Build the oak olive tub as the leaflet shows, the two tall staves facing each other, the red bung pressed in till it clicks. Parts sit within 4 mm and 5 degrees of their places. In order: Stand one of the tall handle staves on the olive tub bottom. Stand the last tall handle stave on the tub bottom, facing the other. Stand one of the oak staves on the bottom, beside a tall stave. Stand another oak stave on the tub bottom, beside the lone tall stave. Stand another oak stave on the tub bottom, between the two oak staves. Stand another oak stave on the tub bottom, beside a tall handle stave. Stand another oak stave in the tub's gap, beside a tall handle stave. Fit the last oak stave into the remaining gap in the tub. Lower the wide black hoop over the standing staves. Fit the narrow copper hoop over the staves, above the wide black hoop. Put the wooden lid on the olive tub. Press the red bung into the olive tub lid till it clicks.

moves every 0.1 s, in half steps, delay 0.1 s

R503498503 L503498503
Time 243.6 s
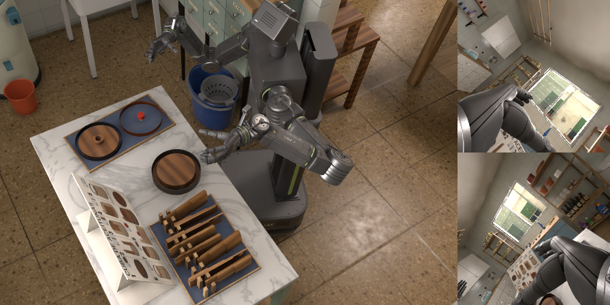C555 R451827595532492406405504468080t513490603i518589604m503590605r489590602l476588586e498893658 L491788465401489495493520598080t513510603i518411604m503411605r489410602l476412586e599827473

R503496503 L503496503
R502490501e500492500 L503490503e498492499
R502482501e500482500 L502480504e498482499
R500472503e501472498 L500470503e498470499
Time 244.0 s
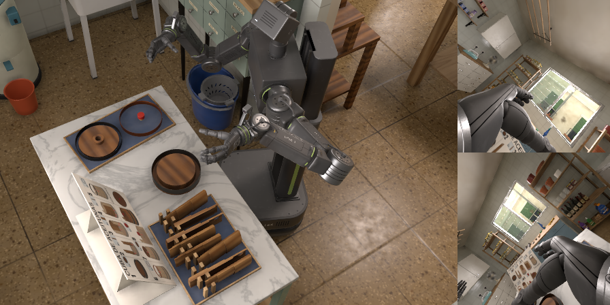C555 R451826594532492406405504468080t513490603i518589604m503590605r489590602l476588586e498893658 L491787465401489495493520598080t513510603i518411604m503411605r489410602l476412586e599827473

R502462504e501462498 L502460504e500460500
R503452503e500454500 L503450503e500454500
R503442503e496446502 L503442503e497450497
R503438503e493442502 L503438503e494448498
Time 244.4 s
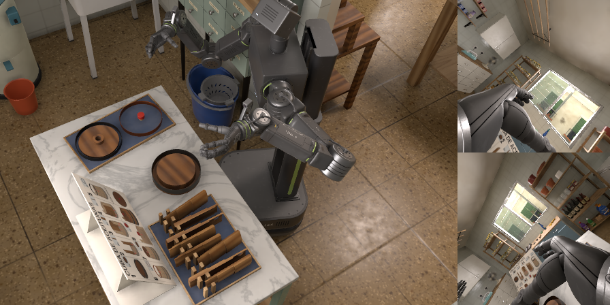C555 R451819595532492406405504468080t513490603i518589604m503590605r489590602l476588586e498887658 L491780465401489495493520598080t513510603i518411604m503411605r489410602l476412586e599820473

R502440501e494444500 L502438501e497448497
R502446501e497448500 L502444501e498448499
R502448501e498450499 L503448503e498450499
R502452504e501452498 L503452503e500452500
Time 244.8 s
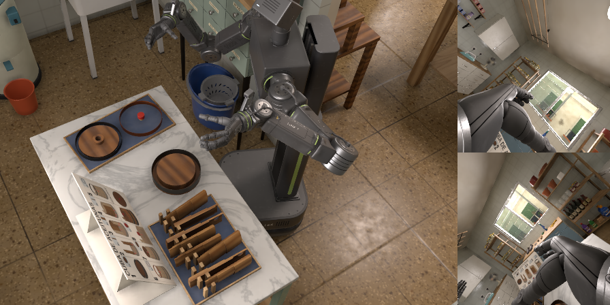C555 R451808594532492406405504468080t513490603i518589604m503590605r489590602l476588586e497877658 L491770465401489495493520598080t513510603i518411604m503411605r489410602l476412586e599811472

R502450504e501452498 L503450503e500450500
R503448503e500450500 L503448503e498450499
R503448503e500450500 L503448503e500450500
R503450503e502452501 L503450503e500450500
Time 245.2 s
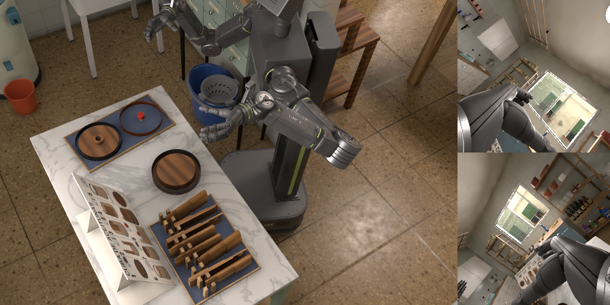C555 R451799595532492406405504468080t513490603i518589604m503590605r489590602l476588586e497868658 L491761465401489495493520598080t513510603i518411604m503411605r489410602l476412586e599802472

R503450503e500450500 L503448503e498450499
R502450501e500450500 L502448504e498450499
R502450501e501450498 L502450504e498450499
R500448503e501450498 L503448503e500448500
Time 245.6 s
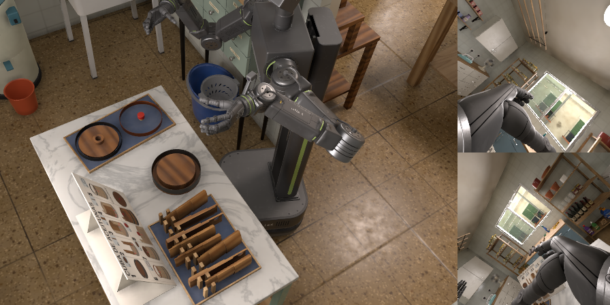C555 R451789594532492406405504468080t513490603i518589604m503590605r489590602l476588586e497857658 L491751465401489495493520598080t513510603i518411604m503411605r489410602l476412586e599791472

R502446504e500448500 L503446503e500448500
R503446503e499448502 L503444503e498448499
R503450503e500450500 L503448503e498450499
R503450503e500450500 L503448503e498450499
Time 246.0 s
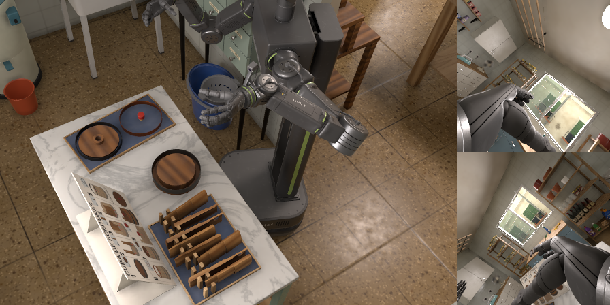C555 R451781594532492406405504468080t513490603i518589604m503590605r489590602l476588586e497850658 L491743465401489495493520598080t513510603i518411604m503411605r489410602l476412586e599784472

R503450503e500450500 L503448503e500450500
R503448503e500450500 L502448504e498450499
R503450503e501450498 L502450504e500450500
R502448504e500448500 L502448504e498448499
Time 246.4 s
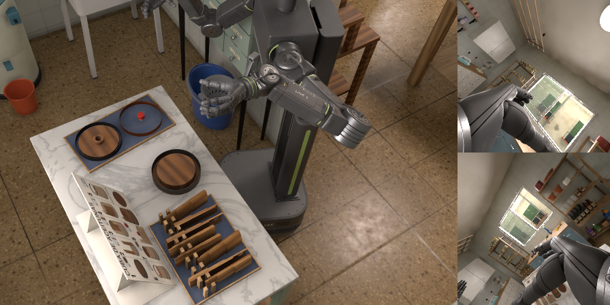C555 R451772594532492406405504468080t513490603i518589604m503590605r489590602l476588586e497841658 L491734465401489495493520598080t513510603i518411604m503411605r489410602l476412586e599775472

R502450504e500450500 L503448503e500448500
R502450504e500450500 L503448503e500450500
R503450503e500450500 L503450503e500450500
R502450501e501452498 L503450503e500450500
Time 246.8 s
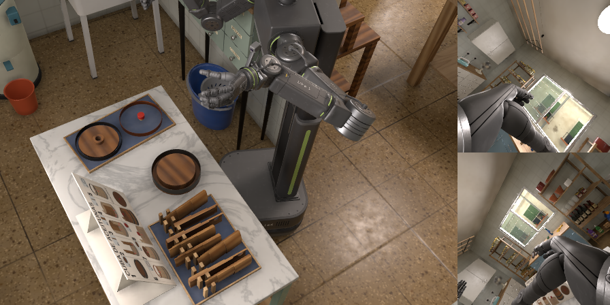C555 R451763595532492406405504468080t513490603i518589604m503590605r489590602l476588586e497832658 L491725465401489495493520598080t513510603i518411604m503411605r489410602l476412586e599766473

R502456501e506454500 L503456503e502452501
R503466503e508462499 L503464503e503456503
R503476503e507472501 L502474504e502468501
R503486503e503486500 L502484504
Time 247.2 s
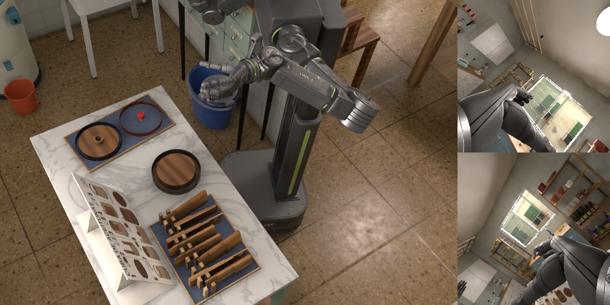C555 R451756594532492406405504468080t513490603i518589604m503590605r489590602l476588586e497823658 L491718464401489495493520598080t513510603i518411604m503411605r489410602l476412586e599757473

L502492504
hold
hold
hold
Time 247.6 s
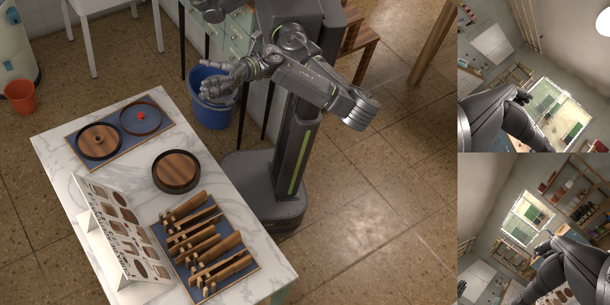C555 R451755594532492406405504468080t513490603i518589604m503590605r489590602l476588586e498822658 L491717465401489495493520598080t513510603i518411604m503411605r489410602l476412586e599755473

hold
B500501501
B498507505
B494518511
B490529518
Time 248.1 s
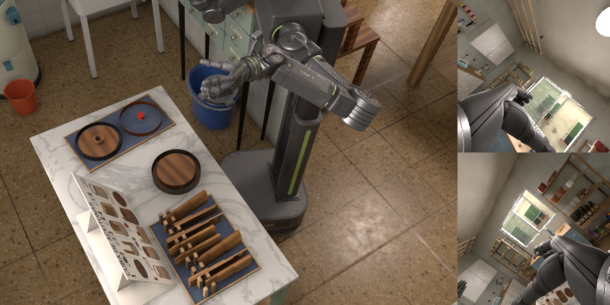C555 R451755594533492406406504467080t513490603i518589604m503590605r489590602l476588586e498822657 L492716464401489494492520598080t513510603i518411604m503411605r489410602l476412586e600755472

B487539524
B484546529
B482552532
B481554534
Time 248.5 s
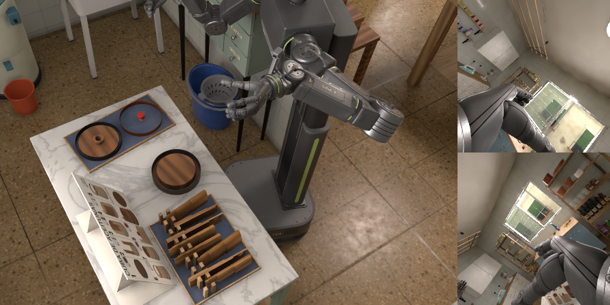C555 R459755570539492408408504461080t513490603i518589604m503590605r489590602l476588586e501822637 L509716444401489487485520597080t513510603i518411604m503411605r489410602l476412586e617755460

B481555535
B482553534
R501498507 B483549531
B485543527
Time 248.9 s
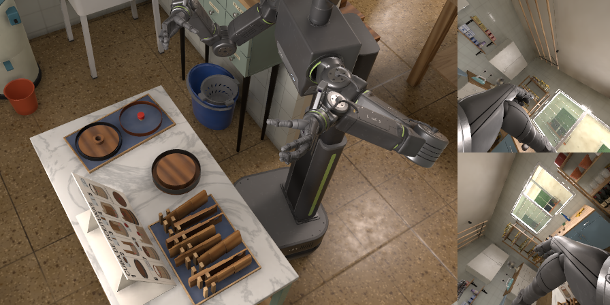C555 R474755535548492413413504451080t513490603i518589604m503590605r489590602l476588586e509822607 L537717415403489477475520595080t513510603i518411604m503411605r489410602l476412586e642755443

B488536522
B492526516
B495515510
L494496512
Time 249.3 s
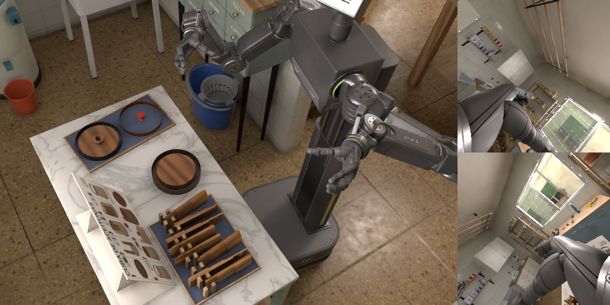C555 R486755513554492416416504445080t513490603i518589604m503590605r489590602l476588586e516822588 L558717397405488471469519593080t513510603i518411604m503411605r489410602l476412586e659755433

hold
hold
hold
hold
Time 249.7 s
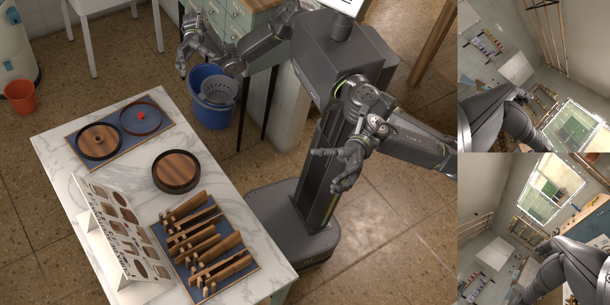C555 R486755514555492417417504445080t513490603i518589604m503590605r489590602l476588586e516822587 L558716398405489470468520593080t513510603i518411604m503411605r489410602l476412586e661755432

hold
hold
hold
hold
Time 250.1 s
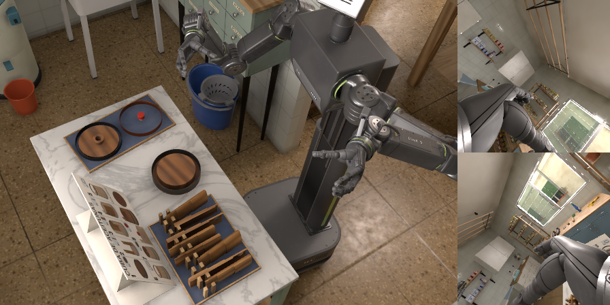C555 R487755512555492417417504445080t513490603i518589604m503590605r489590602l476588586e516822586 L559717397405489470468520593080t513510603i518411604m503411605r489410602l476412586e661755433

hold
hold
hold
hold
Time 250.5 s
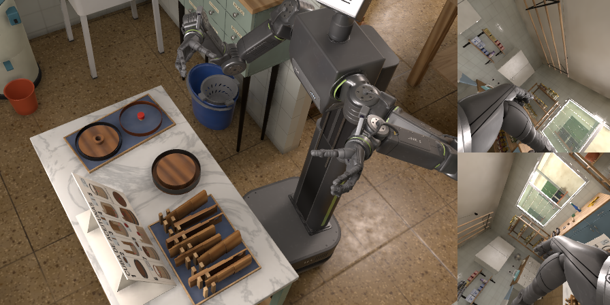C555 R486755513555492417417504445080t513490603i518589604m503590605r489590602l476588586e516822586 L558716397405489470468520593080t513510603i518411604m503411605r489410602l476412586e661755433

Lr500504501
Li501500500m501500500r500524499l501513505
Li502500500r501551481l504539502
Lm502500500r502550460l506553481
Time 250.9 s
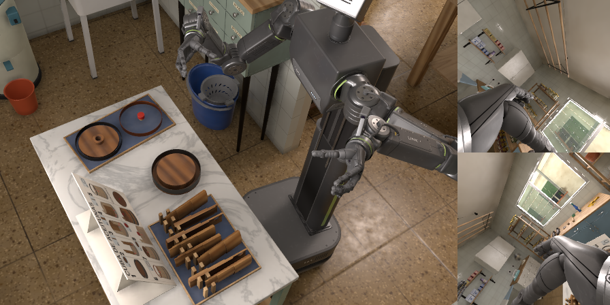C555 R487755512555492417417504445080t513490603i518589604m503590605r489590602l476588586e516822586 L559716397405489470468520593080t513510603i518411604m503411605r489417603l477415587e661755433

Lr503530456l504541462
Ll503517464
Ll501502482
Lr500500496
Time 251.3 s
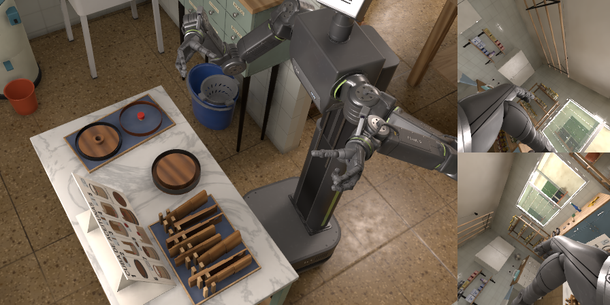C555 R487755513555492417417504445080t513490603i518589604m503590605r489590602l476588586e516822586 L559716397405489470468520593080t513510603i520411604m505411605r492466559l482468557e661755433

Ll501500498
Rr500496501 Lr500500499
Ri501500500m501500500r500476499l501487505
Ri502500500r501449481l504461502 Ll500500499
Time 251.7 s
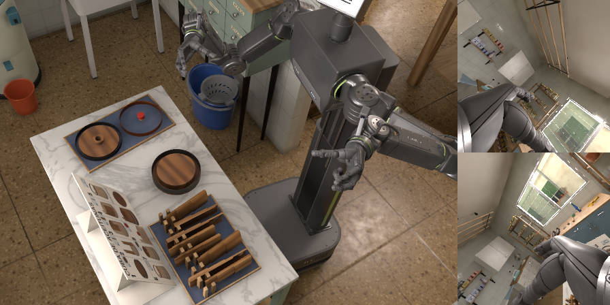C555 R487755513555492417417504445080t513490603i518589604m503590605r489588603l476588586e516822586 L559716397405489470468520593080t513511603i520411604m505411605r492466555l483468551e661755433

Rm502500500r502450459l506447481
Rr503470456l504459462 Ll500500499
Rl503483464
Rr500500489l501498482
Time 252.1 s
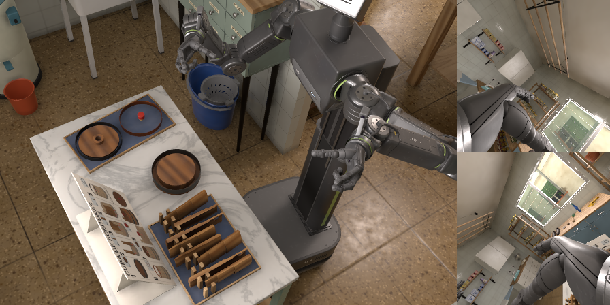C555 R487755513555492417417504445080t513490603i520589604m505590605r491534559l482532557e516822586 L559716397405489470468520593080t513511603i520411604m505411605r492466555l482468551e661755433

hold
Rl501500498
Rr500500499 Le494514492
Le487526485
Rt500503501i500494501m500497500l500500498 L501500504499500498500t500497501i500506501m500503500e489530483
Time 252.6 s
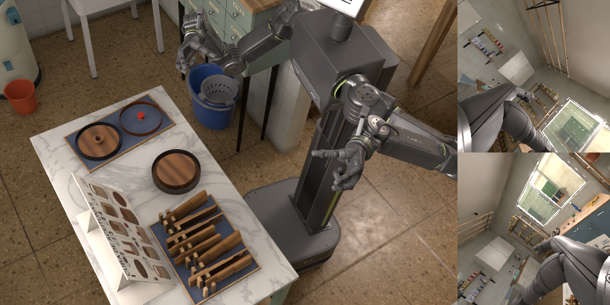C555 R487755513555492417417504445080t513489603i520589604m505590605r492534556l482532552e516822586 L559716397405489470468520593080t513511603i520411604m505411605r492466555l482468550e660757431

R501504502500498507500t500509501i500488501m500491500e498496508 L496506501497500492500t500491501i500512501m500509500e488520486
R498512501501494516500t500511501i500486501m500488500e495494521 L488514501494500485500t500489501i500514501m500512500e490510490
R497524499501486530500t500511500i500488500m500488500e491490526 L478528496491500470500t500489500i500512500m500512500
R494532499502480542500t500511500i500489500m500488500 L468540493487502456500t500489500i500511500m500512500
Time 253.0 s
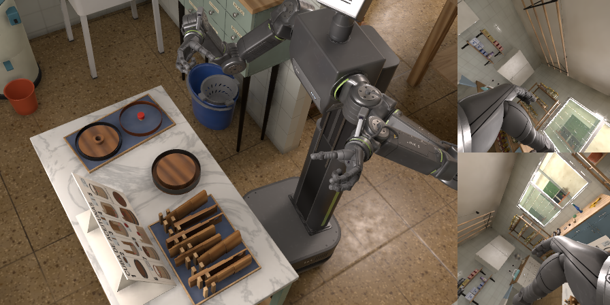C555 R487756512556494417417501444070t513497605i520578606m505582605r492534555l482532550e516821588 L558718397405492470469522592070t513503605i520422606m505418605r492466555l482468550e659760430

R492542496504476553500t500512500i500490500m500488500e484482518 L459552489483504444500t500488500i500511500m500512500
R493546493503474558500t500507500i500496500m500490500e479476522 L453560488480504439500t500486500i500511500m500512500
R493548493503474561500t500505500i500497500m500495500e475470527 L452566489478506435500t500488500i500512500m500512500e482464488
R493548493501474562500t500504500m500497500e472466526 L452570489478510435500t500489500i500506500m500511500
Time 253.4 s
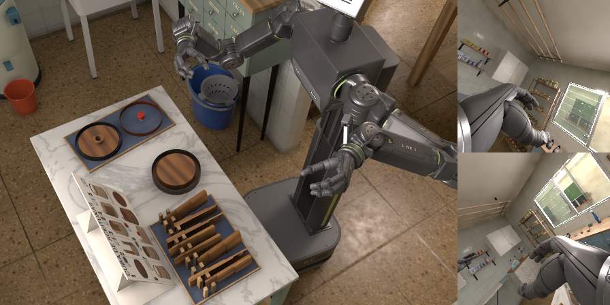C555 R486764511566514426429479433044t513510605i520566606m505567605r492534555l482532550e513818591 L551727395406519471480539590042t513489605i520436606m505433605r492466555l482468550e657756428

R495550493502472564500t500506499i500496499m500497499e467458530 L453572491478514435500t500495500i500505500m500505500
R495550493501472562500t501520496i499489498m500490497r500500498l500501498e465452531 L453574491479516437500t500497500m500504500
R495550493501472562500t500503500i500498500m500498500r500501500l500501500e466448528 L452578494477520438500t500497499i500504499m500503499
R495550493500472563500t500496501i501503501m500503501r500500501e467446523 L452582494478522440500t501485496i499508498m500508497r500500498l500500498
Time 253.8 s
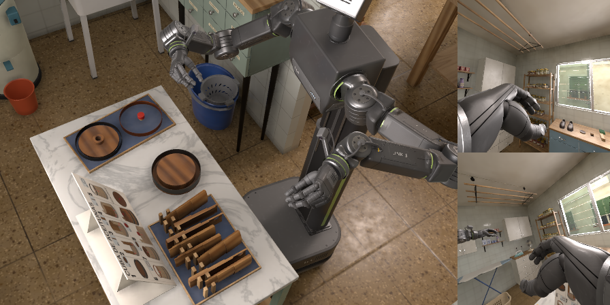C555 R485774510567541438454457422031t513518604i519561605m505562604r492534555l482533550e508812596 L542742392418551473506554584024t513480605i520444606m505442605r492466555l482468550e653751426

R497552492500470563500i501506501r500500501l500500501e466446518 L452586494477526441500t500496499i500502499m500502499r500500499l500500499
R497552492498470562500e469446514 L452588497478530443500t500502501i500497501m500498501r500500501
R498554494498470562500m500501500e471448510 L453592498476534444500i501495501r500500501l500500501
R498554494498470562500e475454502 L454594500476536446500r500500501
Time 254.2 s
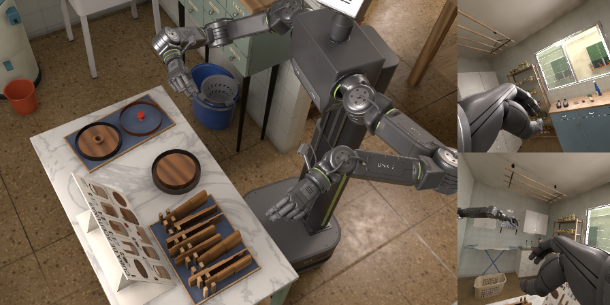C555 R483784508557565449488446417037t513514605i520564605m505565605r492534555l482533550e502802600 L533758391437574475539557572014t513473603i519447605m505446604r492466555l482468549e645750421

R498556494498468562500e477456499 L455600502475540449500
R500556493498468562500e479458495 L456602503477542453500
R498556494497468560500e482460495 L457606505477546455500
R498558494497468560500e484468491 L458612507478548457500
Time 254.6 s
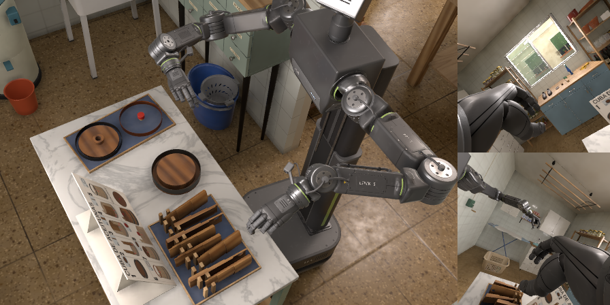C555 R482795507538582458525447419038t513514605i520564605m505565605r492534555l482533550e498794600 L525776390458587476571548551021t513478605i520444605m505444605r492466555l482468550e636755415

R500558493497468560500e486474490 L459616511476552461500
R500560493497466560500e490482490 L460620513476556465500
R501560494497466560500e494490487 L462624516477558470500
R501562494499466559500e497498488 L464630518479560473500
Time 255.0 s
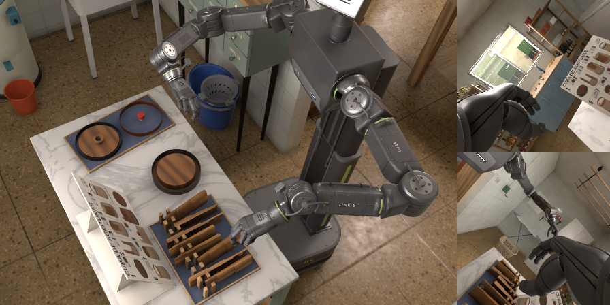C555 R481807505511592462561464430038t513514605i520564605m505565605r492534555l482533550e495789599 L517800392474593474594531514021t513478605i520444605m505444605r492466555l482468550e625767411

R501564494499466559500 L466634521477560477500
R499564496499466559500 L468638524478560481500
R499562496498468554500 L471640529479560487500
R499556496499470549500 L474640532480560492500
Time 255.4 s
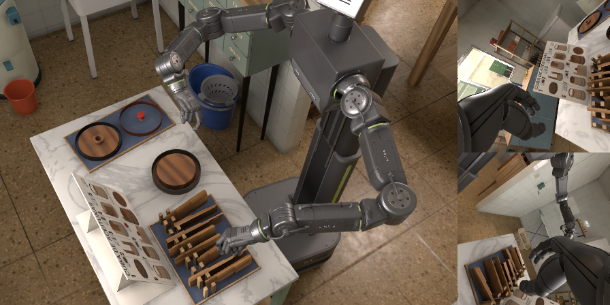C555 R480817503488591461581486444038t513514605i520564605m505565605r492534555l482533550e495790598 L512822394477593471596518480021t513478605i520444605m505444605r492466555l482468550e617776410

R501542497499478537500 L479640536481558496500
R500526500498484526500 L484640540481556501500
R501514502 L487638545482554505500
L492636549481554508500
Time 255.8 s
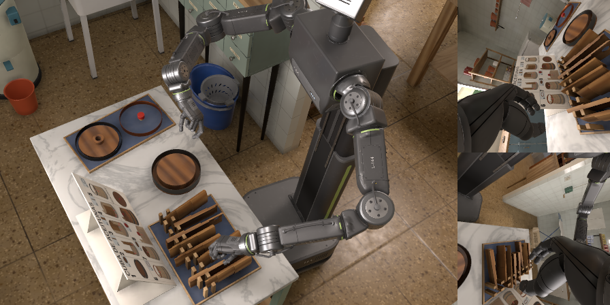C555 R479826502472586457590508457038t513514605i520564605m505565605r492534555l482533550e496792597 L507847400469591471584511446021t513478605i520444605m505444605r492466555l482468550e609789413

L496628554482552512500
R502498503 L501614555483548514500
L504584545486536512500
L504554531488524508500
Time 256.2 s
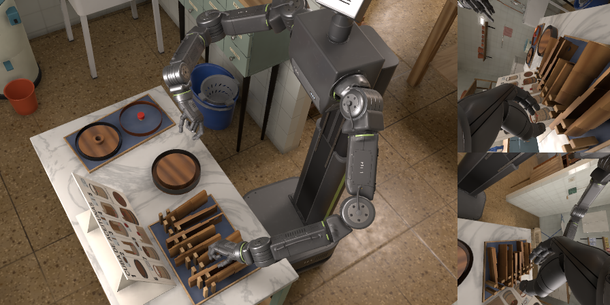C555 R479827502471585457590509458038t513514605i520564605m505565605r492534555l482533550e496792597 L505873410453585475559509420021t513478605i520444605m505444605r492466555l482468550e602808423

L502526518493512505500
hold
L501500502
hold
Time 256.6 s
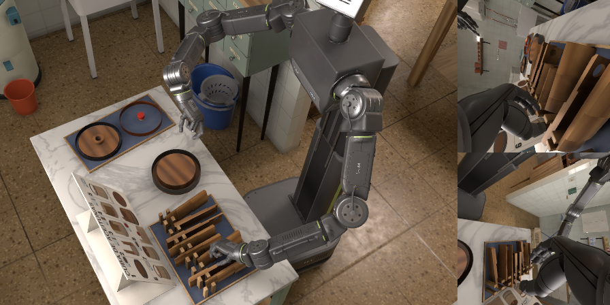C555 R479826502471586457590509458038t513514605i520564605m505565605r492534555l482533550e496792597 L505878413449582475553507415021t513478605i520444605m505444605r492466555l482468550e601811425

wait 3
R503498505 L502496503
hold
L502496503
hold
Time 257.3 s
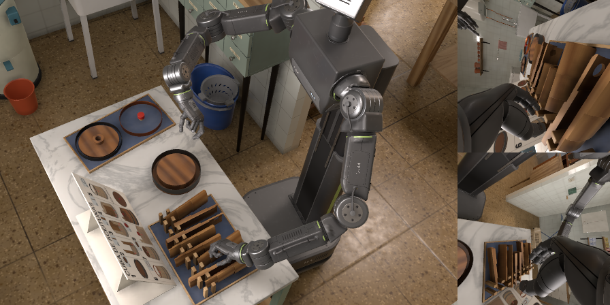C555 R479826502471586457590509458038t513514605i520564605m505565605r492534555l482533550e496792597 L505878413449582475553507415021t513478605i520444605m505444605r492466555l482468550e601810425

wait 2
L501500502
L501504502
L501508502
L502510503
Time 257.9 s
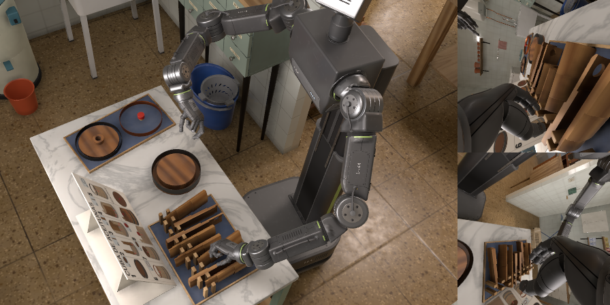C555 R479826503471586457590509458038t513514605i520564605m505565605r492534555l482533550e496792597 L505878413449582475553507415021t513478605i520444605m505444605r492466555l482468550e601811425

L502510503
L502512503
L503512501
L501512502e488502503
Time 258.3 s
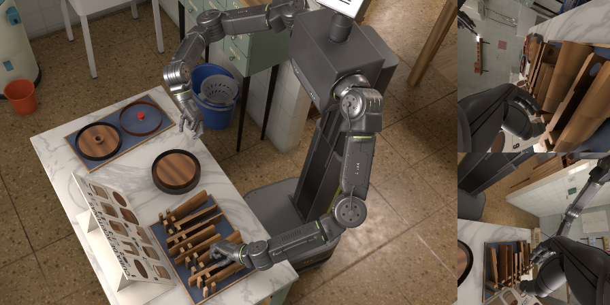C555 R479826503471586457590509458038t513514605i520564605m505565605r492534555l482533550e496792597 L505880413449582475553507415021t513478605i520444605m505444605r492466555l482468550e600812426

L501512502
L501512502
L501510502
L501510502
